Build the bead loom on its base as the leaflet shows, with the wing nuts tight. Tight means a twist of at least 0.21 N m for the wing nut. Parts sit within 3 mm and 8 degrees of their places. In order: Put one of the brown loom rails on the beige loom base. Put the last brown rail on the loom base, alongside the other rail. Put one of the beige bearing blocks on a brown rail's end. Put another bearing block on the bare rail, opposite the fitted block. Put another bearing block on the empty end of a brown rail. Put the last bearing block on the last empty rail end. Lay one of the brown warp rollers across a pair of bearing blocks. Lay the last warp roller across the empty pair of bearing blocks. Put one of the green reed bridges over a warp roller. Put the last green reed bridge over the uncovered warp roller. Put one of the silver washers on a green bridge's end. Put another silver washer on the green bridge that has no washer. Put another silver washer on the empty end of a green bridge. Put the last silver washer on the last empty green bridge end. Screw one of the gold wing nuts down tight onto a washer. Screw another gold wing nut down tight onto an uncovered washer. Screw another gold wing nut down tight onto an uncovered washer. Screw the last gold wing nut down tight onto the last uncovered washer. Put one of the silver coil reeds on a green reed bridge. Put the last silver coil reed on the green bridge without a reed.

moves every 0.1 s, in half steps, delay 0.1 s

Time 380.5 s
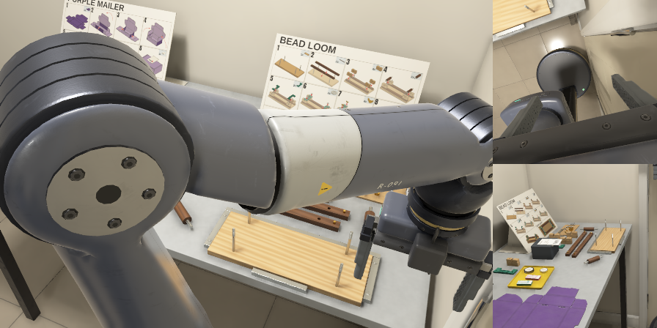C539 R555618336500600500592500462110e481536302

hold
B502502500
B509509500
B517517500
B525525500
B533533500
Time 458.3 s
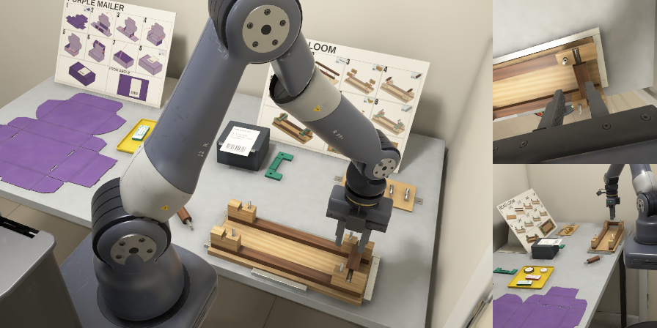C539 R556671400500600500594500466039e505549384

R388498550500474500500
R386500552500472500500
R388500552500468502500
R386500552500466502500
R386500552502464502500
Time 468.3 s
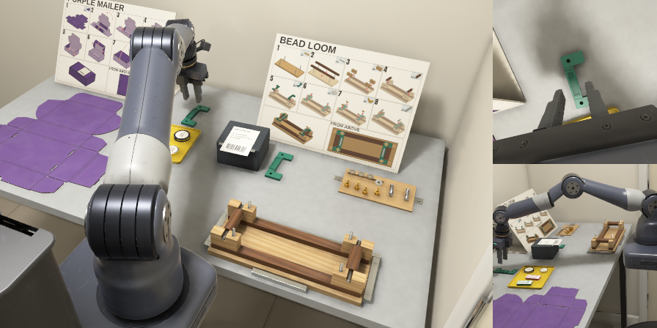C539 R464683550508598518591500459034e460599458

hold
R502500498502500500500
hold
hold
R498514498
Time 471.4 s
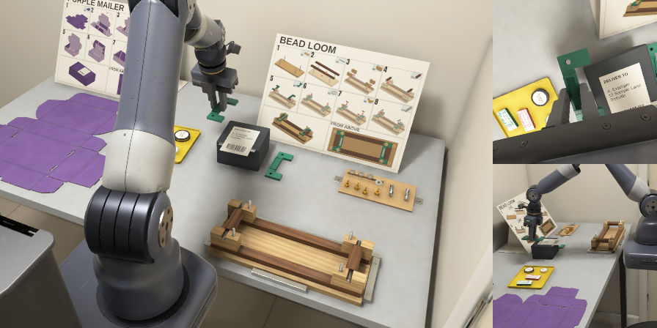C539 R489665510508598520592500460018e471559431

R570498391
R569498391
R569498391
R570498391
R569500391498498500500
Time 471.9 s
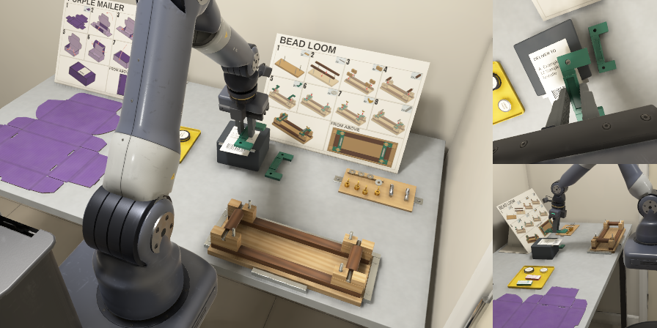C539 R508665481508598520592500460018e478549414

R569500391
R569498393
R569498391
R569500391
R569500393
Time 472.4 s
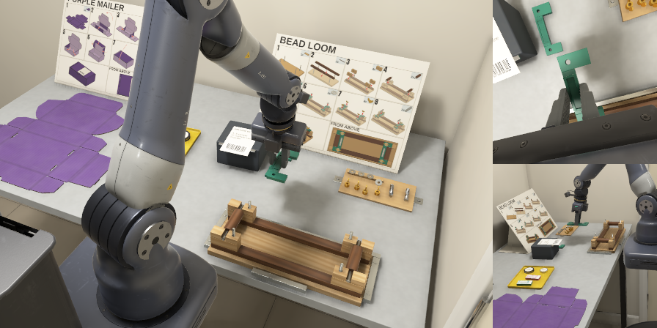C539 R527665451508598520592500461018e484544399

R571500393
R571500393500500500500
R569498395
R567498400
R560502410
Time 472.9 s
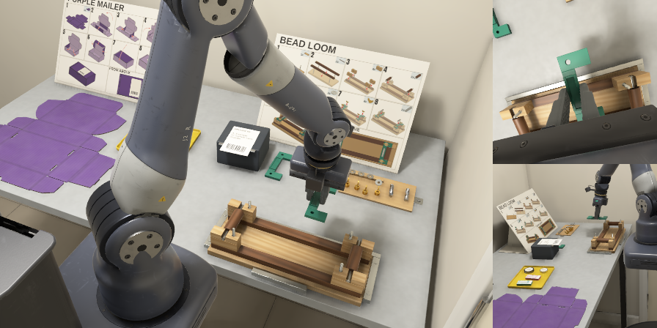C539 R545665422508598520592501461018e491543386

R549510425
R539516442
R523522468
R511526487
R504516496
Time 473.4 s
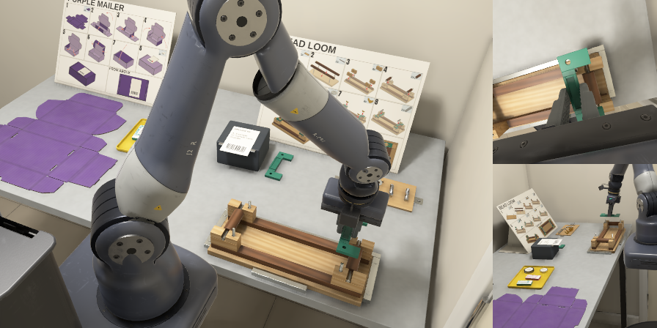C539 R557668404508598520592500461018e500546380

hold
hold
hold
R498500498
R497502494
R495502490
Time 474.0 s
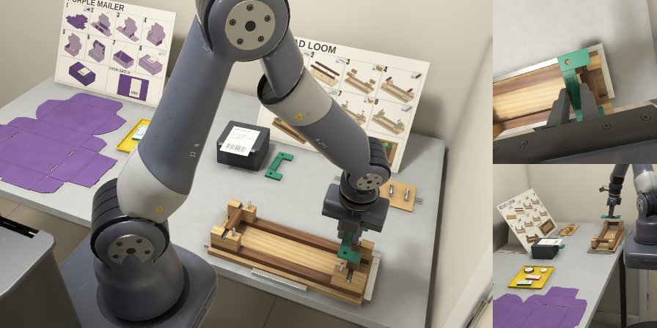C539 R557671403508598519592500461018e501547380

R495502490
R495502490
R495504490
R495504490
R497506494
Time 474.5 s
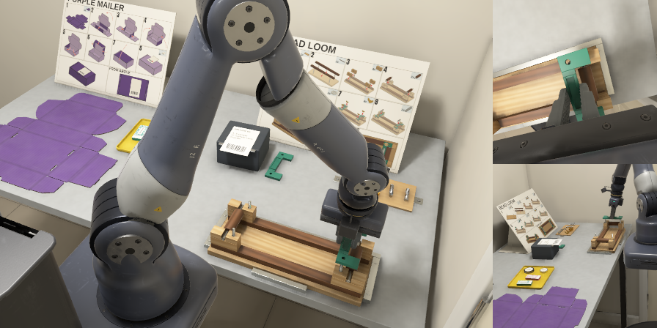C539 R556672400508598519592500461018e501547379

R498508498
R498510498
R500510498
R500512500
R500510500
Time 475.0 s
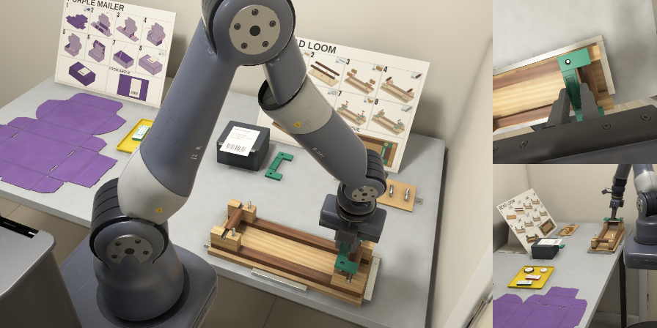C539 R556674399508598519592500461018e503548379

R500510500
R500510500
R498510500
R498510500
R498512500
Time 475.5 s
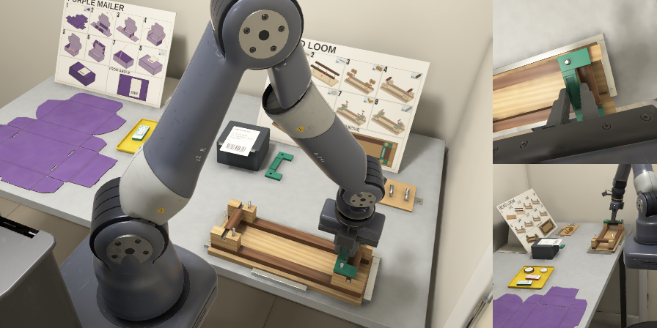C539 R556677400508598519592500461018e505549380

R500510500
hold
R500500500
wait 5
R500500500500500500510
hold
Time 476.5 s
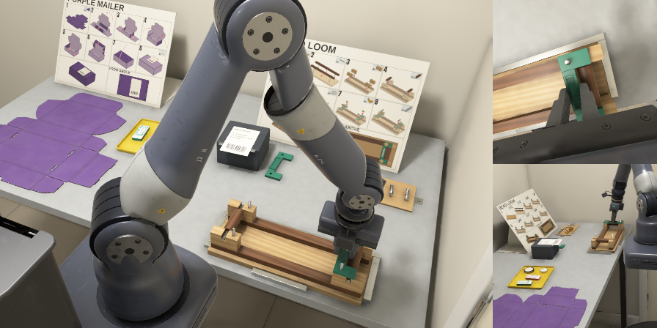C539 R556678400508598519592500461018e507550380

hold
hold
R498488500
R498464502498500502500
R490456523494500503504
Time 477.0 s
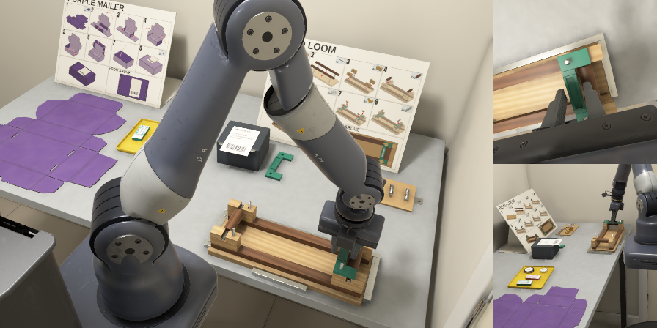C539 R556678400508598519592500461028e506549380

R479466558494500503500
R470480589494500503500
R464492608494500503500
R460498616496500502500
R460500618496500502500
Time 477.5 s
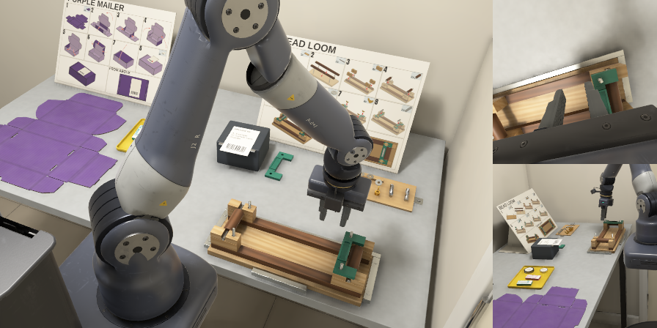C539 R550670417506599514592500461032e498546388

R461500620496500502500
R460500618496500502500
R460500618496502502500
R460500618496502502500
R460500618496500502500
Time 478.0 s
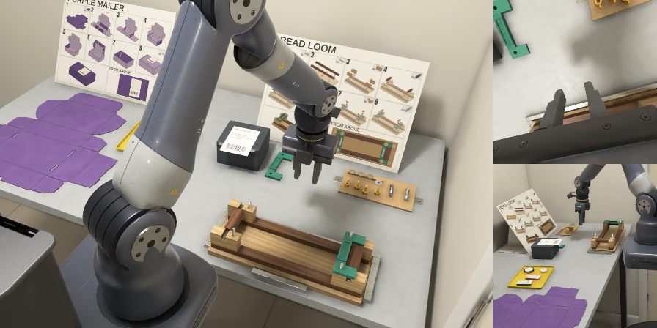C539 R539670450504600509592500460032e495550405

R461502620496500502500
R464510614496500502500
R467524601496500502500
R473538579496500502500
R481550554498500502500
